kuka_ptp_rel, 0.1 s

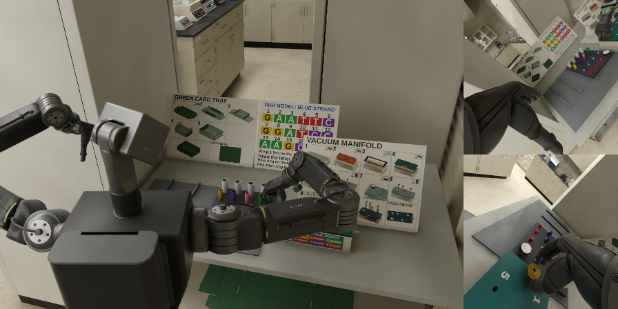R joints 76 75 -83 92 120 -65 -68, 477 -346 905, 1 0 -100, 26 96 0, 34, tips 10 15 105, 20 62 105, 5 62 105, -8 34 56, -18 33 50. L joints 145 68 -107 126 106 -76 35, 400 206 1173, 0 0 -100, -91 42 0, 81, tips 13 10 103, 18 -89 104, 3 -90 105, -11 -90 102, -24 -88 86. Torso joints 682. Base. Camera -674 -291 1780, 86 6 -50, 5 -100 -4

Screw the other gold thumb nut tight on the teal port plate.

R: PTP_REL {A1 -0.42, A2 1.59, A3 0.08, A4 2.20, A5 -0.12, A6 0.59, A7 0.42}
R: GRIP(32.6)
L: PTP_REL {A1 -0.03, A2 0.00, A3 -0.02, A4 -0.04, A5 -0.01, A6 0.02, A7 -0.05}
